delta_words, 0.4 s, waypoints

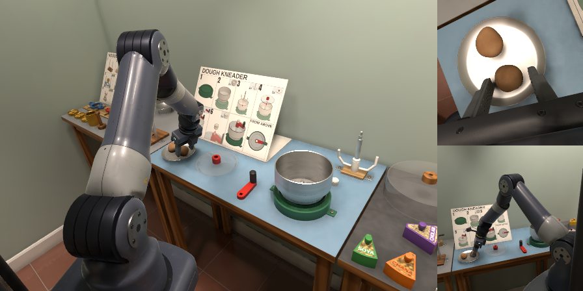R -198 583 933, -28 91 32, 74 0 67, 55. Base. Camera 1390, -6 53 85, 99 11 0

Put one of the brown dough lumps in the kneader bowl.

R left 1 down 4 away 1 tipaway 0 close 22 B500500500
